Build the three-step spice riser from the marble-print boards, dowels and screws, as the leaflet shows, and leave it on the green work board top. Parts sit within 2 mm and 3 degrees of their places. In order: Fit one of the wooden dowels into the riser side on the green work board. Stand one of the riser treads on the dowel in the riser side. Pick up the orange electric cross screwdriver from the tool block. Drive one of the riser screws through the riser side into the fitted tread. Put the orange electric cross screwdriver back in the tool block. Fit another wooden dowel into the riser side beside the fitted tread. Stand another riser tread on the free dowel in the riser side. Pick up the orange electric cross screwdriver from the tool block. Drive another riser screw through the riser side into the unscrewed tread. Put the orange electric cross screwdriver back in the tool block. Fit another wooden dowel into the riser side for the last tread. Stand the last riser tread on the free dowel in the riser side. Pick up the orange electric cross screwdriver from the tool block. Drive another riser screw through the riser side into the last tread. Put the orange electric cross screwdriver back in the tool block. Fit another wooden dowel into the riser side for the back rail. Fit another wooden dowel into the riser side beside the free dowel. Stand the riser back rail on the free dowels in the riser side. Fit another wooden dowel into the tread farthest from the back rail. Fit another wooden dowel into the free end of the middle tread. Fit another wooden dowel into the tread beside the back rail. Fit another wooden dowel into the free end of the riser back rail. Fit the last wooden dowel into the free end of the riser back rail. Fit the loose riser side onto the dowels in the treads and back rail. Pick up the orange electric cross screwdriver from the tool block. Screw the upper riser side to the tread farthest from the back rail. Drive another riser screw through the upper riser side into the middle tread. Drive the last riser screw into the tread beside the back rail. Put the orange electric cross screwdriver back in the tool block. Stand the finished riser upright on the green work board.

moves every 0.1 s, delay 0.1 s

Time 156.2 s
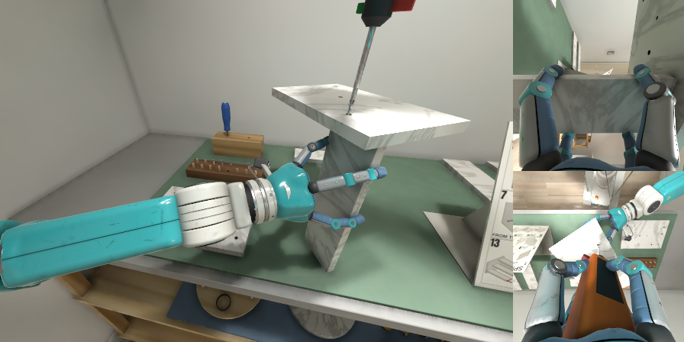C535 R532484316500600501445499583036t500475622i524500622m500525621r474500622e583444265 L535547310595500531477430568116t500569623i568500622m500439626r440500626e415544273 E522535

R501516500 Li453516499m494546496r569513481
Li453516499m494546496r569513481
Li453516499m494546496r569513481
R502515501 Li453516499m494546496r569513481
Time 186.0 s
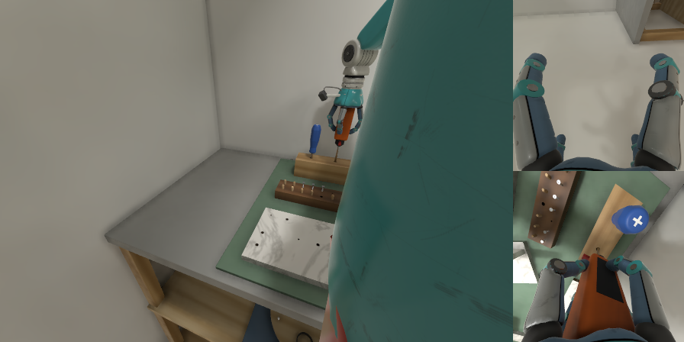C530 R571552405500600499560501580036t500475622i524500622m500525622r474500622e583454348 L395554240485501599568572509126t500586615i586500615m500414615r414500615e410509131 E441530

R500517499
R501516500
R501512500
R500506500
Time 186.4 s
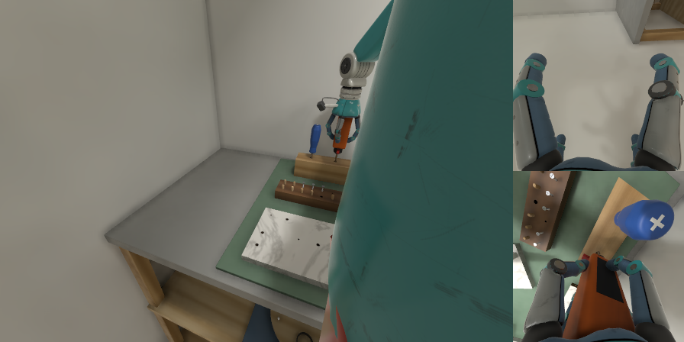C530 R572559405500600499560501580036t500475622i524500622m500525622r474500622e581458350 L395555240486501599568572509126t500586615i586500615m500414615r414500615e410509131 E441530

R500502500
R500500499
hold
hold
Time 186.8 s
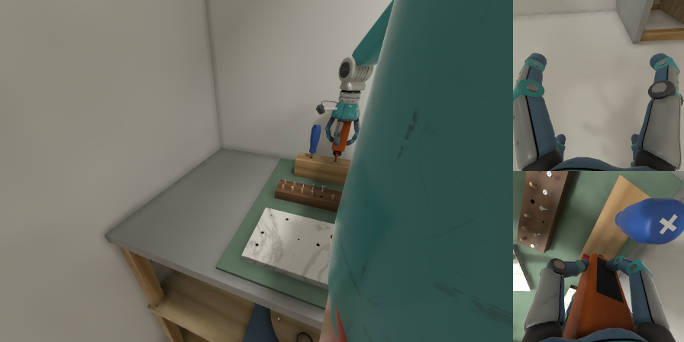C530 R571561405500600499560501580036t500475622i523500622m500525622r474500622e580460351 L395555240485501599568572509126t500586615i586500615m500414615r414500615e410509131 E441530

hold
R501499500t500521490i470499483m500471484r530499484
Rt500501500i499500500m500499500r501500500
Rt500499500i501500500m500501500r499500500
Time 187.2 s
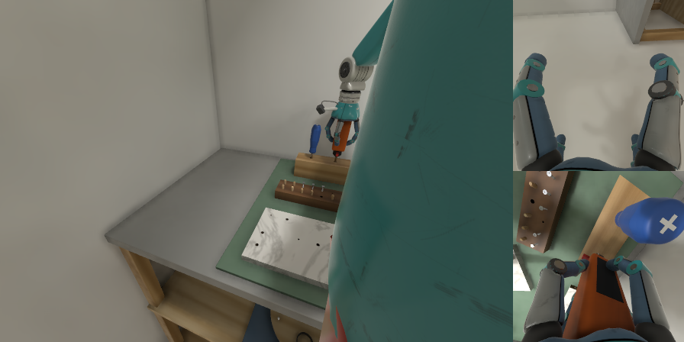C530 R572561405500600499560501580037t500474622i524500622m500525622r473500622e580460351 L395555240485501599568572509126t500586615i586500615m500414615r414500615e410509131 E441530

Rt500498500i502500500m500502500r498500500
Rt500497500i502500500m500502500r498500500
Rt500492500i510500500m500508500r493500500
Rt500488500i515500499m500512500r489500500
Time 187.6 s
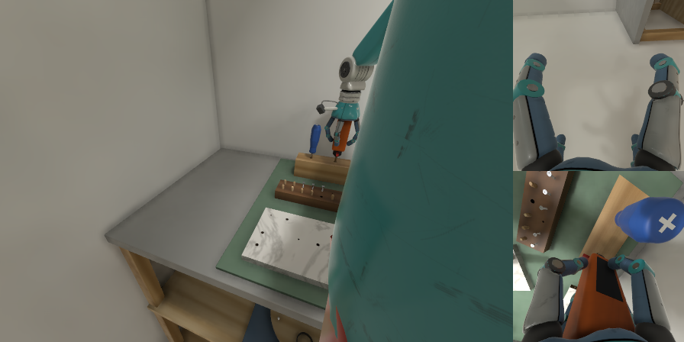C530 R572561405500600499560501580044t500471623i527500623m500528622r470500623e580460351 L395555240485501599568572510126t500586615i586500615m500414615r414500615e410509131 E441530

Rt500491500i512500500r491500500
R500500500i506500500
hold
Rm500501501
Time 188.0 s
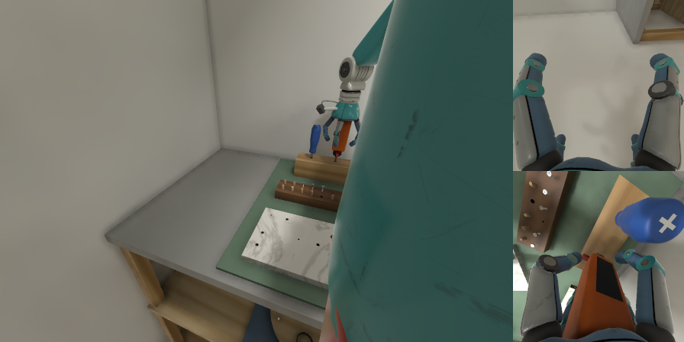C530 R572561405500600499560501580065t500461623i539500623m500539622r461500623e580460351 L395555240485501599568572510126t500586615i586500615m500414615r414500615e410509131 E441530

Rr500500501
hold
hold
R500497499
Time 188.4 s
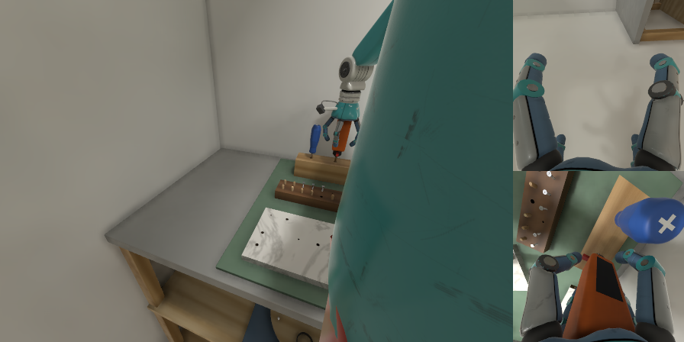C530 R571561405500600499560501580066t500461623i539500623m500540623r460500623e580460351 L395555240485501599568572510126t500586615i586500615m500414615r414500615e410509131 E441530

R500491499
R501479500
R501466500
R500458498
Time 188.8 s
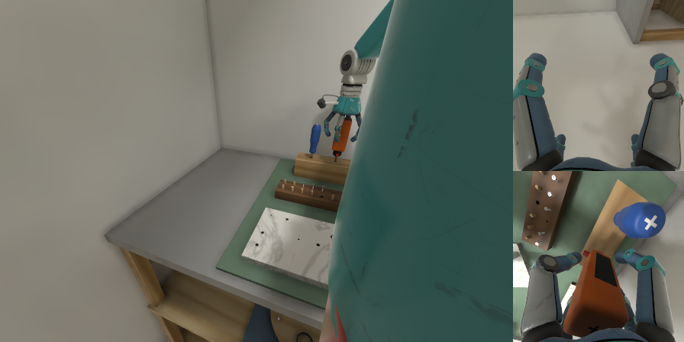C530 R571555405500600499560501580066t500461623i539500623m500540623r461500623e582457349 L395554240485501599568572509126t500586615i586500615m500414615r414500615e410509131 E441530

R500454497
R501458491500498500500t500508501i492500501m500491500r509500500
R500467480500494499500t500511501i488500501m500488500r512500500
R499479467499488499500t500511500i488500500m500488500r513500500e520481476
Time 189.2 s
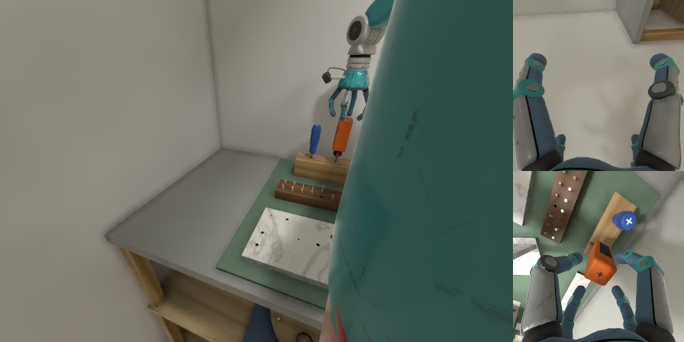C530 R571537402500600500558500581059t500464623i537500623m500537624r464500624e587448343 L395555240485501599568572509126t500586615i586500615m500414615r414500615e410509131 E441530

R499489455499482498500t500513500i487500500m500487500r513500500
R499496449499476498500t500513500i486500500m500487500r513500500
R499499448498471498500t500505498i492500497m500492497r508500497
R498503451497466497500t500518491i472500486m500473486r527500486
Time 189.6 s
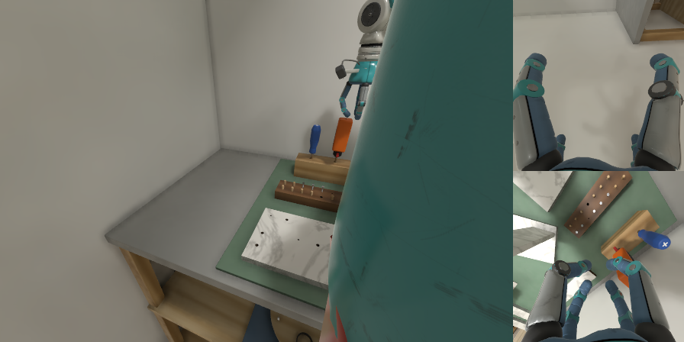C530 R571533383503600499532500595029t500479624i522500624m500522624r479500624e595439331 L395555240486501599568572510126t500586615i586500615m500414615r414500615e410510131 E441530

R498507454497463497500t500504499i494500498m500495498r506500498
R499518462497465497500t500516492i478500488m500479488r521500488
R500532472497471497500t500494505i509500506m500508506r491500506
R500544483497478498500t500504498i493500497m500493497r507500497
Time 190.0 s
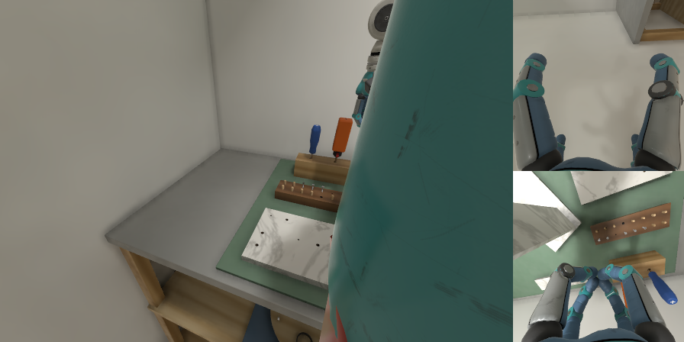C530 R570539365508600499481503598003t500491618i506500617m500508617r494500617e598435324 L395555240485501599568572510126t500586615i586500615m500414615r414500615e410510131 E441530

R500553490497482499500t500498501i500500501m500499501r500500501
R500555494498485499500t500495503i508500504m500507504r492500504
R500553494499486499500
R500542495499489499500t500495503
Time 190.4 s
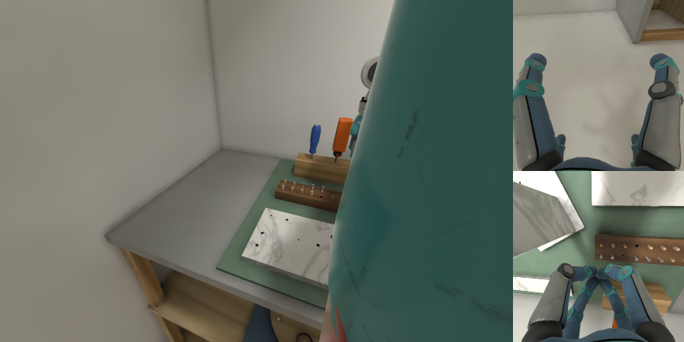C530 R570562360511599497455507589012t500486622i510500621m500512621r490500621e592443337 L395555240485501599568572509126t500586615i586500615m500414615r414500615e410509131 E441530

R500528497499493499500i504500501m500503501
R500515498500496500500
hold
R501499500500500500500
